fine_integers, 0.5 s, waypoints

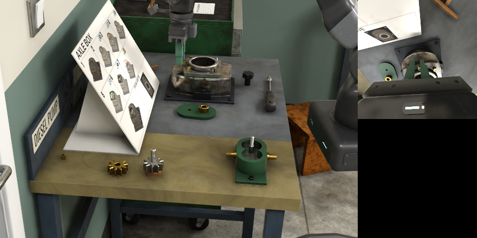R 540 -255 949, 1 -1 -100, -29 -96 0, 14. Base. Camera 662 1308 1608, -7 -87 -48, -100 7 2
54011,-25504,94879,31022,-4658,112,1357,0,0,0

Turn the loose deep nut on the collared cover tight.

53964,-26565,94924,31051,-4707,-47,1312,-19,43,11
